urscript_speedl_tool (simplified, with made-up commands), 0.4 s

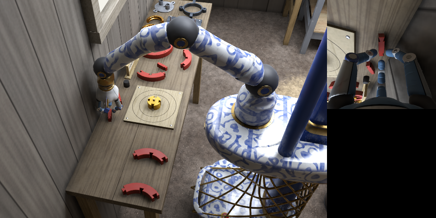R -244 1010 917, -8 99 14, -90 -13 42, 25, tips 0 -20 147, 17 10 147, -18 10 147. Base. Camera 1047, -2 74 67, 100 2 0

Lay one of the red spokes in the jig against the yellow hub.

speedl(in_tool([0.003, -0.004, 0.042, 0.00, 0.00, 0.00]), a=5)
rq_move(211)
set_thumb([0.000, 0.000, 0.000])
set_index([0.000, 0.000, 0.000])
set_middle([0.000, 0.000, 0.000])
set_base([0.000, 0.000, 0.000])
